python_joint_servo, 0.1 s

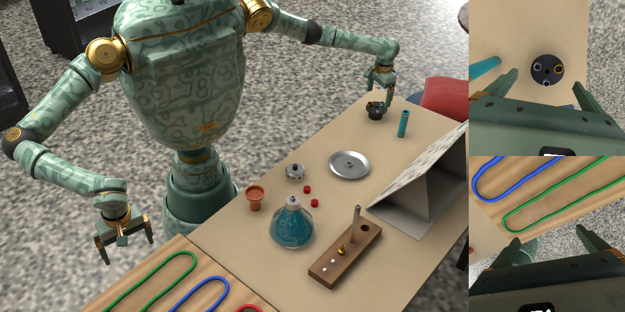R joints 51 68 -59 105 104 -101 64, 415 -390 213, 0 0 -100, 0 -100 0, 110. L joints -17 53 36 56 85 -96 -120, 174 729 102, -1 0 -100, -99 17 1, 110. Torso joints 387. Base. Camera 1249 -501 1213, -66 35 -67, 52 85 -6
right.servo_j([0.885, 1.190, -1.025, 1.827, 1.813, -1.761, 1.121])
right.gripper.move(0.110)
left.servo_j([-0.293, 0.934, 0.634, 0.984, 1.490, -1.668, -2.086])
left.gripper.move(0.110)
torso.move(0.387)
base.move(0.000, 0.000, 0.000)

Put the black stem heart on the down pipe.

left.servo_j([-0.292, 0.926, 0.628, 0.990, 1.476, -1.653, -2.090])
